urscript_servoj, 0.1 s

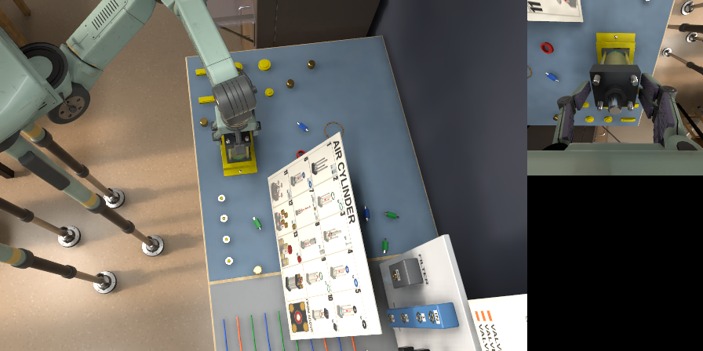R joints -4 114 80 109 66 99 16, 492 -335 967, 9 13 -99, -83 56 0, 78. Torso joints 617. Base. Camera 224 -694 1938, 24 23 -95, 74 -68 2
servoj([-0.0621, 1.9915, 1.3915, 1.9097, 1.1594, 1.7361, 0.2780])
rq_move(90)
set_torso([0.617])
set_base([0.000, 0.000, 0.0000])

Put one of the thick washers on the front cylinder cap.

servoj([-0.0627, 2.0119, 1.3658, 1.8864, 1.1344, 1.7603, 0.2890])
set_base([0.000, 0.000, -0.0002])
